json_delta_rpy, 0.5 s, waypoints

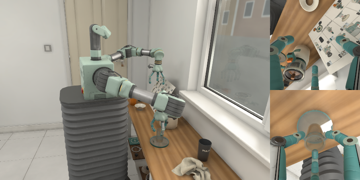R 396 -191 88, 0 0 -100, -94 -34 0, 56, tips 0 -35 147, 32 18 147, -32 18 147. L 563 221 299, 0 0 -100, 50 86 0, 108, tips 0 62 147, 54 -31 147, -54 -31 147. Base. Camera -133 -1144 740, 32 89 -32, 94 -34 2

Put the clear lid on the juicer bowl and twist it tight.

{"right": {"position": {"x": 0.6, "y": 0.8, "z": -3.2}, "rotation": {"roll": 0.0, "pitch": -0.1, "yaw": 0.0}, "grip": 0.19, "thumb": {"thumb_x": 0.0, "thumb_y": 26.4, "thumb_z": -9.2}, "index": {"index_x": -31.4, "index_y": -17.9, "index_z": -14.2}, "middle": {"middle_x": 29.2, "middle_y": -17.7, "middle_z": -12.4}}, "left": {"position": {"x": -0.2, "y": 0.0, "z": 0.1}, "thumb": {"thumb_x": 0.0, "thumb_y": 0.5, "thumb_z": 0.2}, "index": {"index_x": 0.4, "index_y": 0.0, "index_z": 0.4}, "middle": {"middle_x": -0.3, "middle_y": -0.3, "middle_z": 0.0}}, "base": {"forward": 0.0, "left": 0.1, "turn_left": 0.0}}
